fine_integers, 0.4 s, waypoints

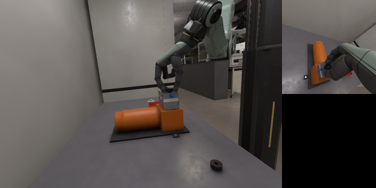R 416 468 182, 0 1 -100, 95 -32 0, 25, tips 19 34 149, 31 78 150, 8 78 150, -13 48 80. Camera 391 964 260, 27 -94 -19, -96 -26 -10
41649,46767,18203,-25513,-18266,-58,2473,1898,3390,14893,3068,7783,14975,779,7764,15015,-1335,4837,7958

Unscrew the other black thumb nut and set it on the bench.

41652,46717,18204,-22073,-22349,26,463,2003,4914,14536,2974,7117,14885,778,6969,14765,-1335,4837,7759
